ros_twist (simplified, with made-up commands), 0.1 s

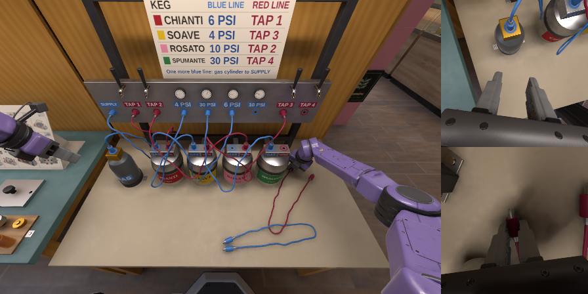R 631 -363 19, 20 0 -98, -67 -73 -14, 17. L 456 478 329, 31 -15 -94, -42 -91 1, 38. Base. Head 1 48. Camera 129 1 738, 67 1 -74, 1 -100 0

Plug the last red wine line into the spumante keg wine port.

right_twist: {linear: {x: -0.009, y: -0.005, z: 0.039}, angular: {x: 0.00, y: 0.00, z: 0.00}}
right_gripper: {position: 0.000}
left_twist: {linear: {x: 0.000, y: 0.000, z: 0.000}, angular: {x: 0.00, y: 0.00, z: 0.00}}
left_gripper: {position: 0.038}
cmd_vel: {linear: {x: 0.000, y: 0.000}, angular: {z: 0.00}}
head: {pan: 0.00, tilt: 0.00}
